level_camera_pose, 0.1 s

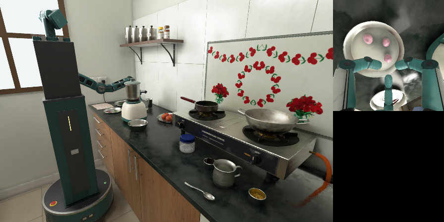R -283 437 1585, 3 99 -13, -47 -10 -88, 34, tips 0 -26 136, 22 12 136, -22 13 136. Base. Camera 503, 0 30 95, 100 0 0
R429609646503599487453490412034t500500500i500500500m500500500 B500500500

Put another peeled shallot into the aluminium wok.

hold
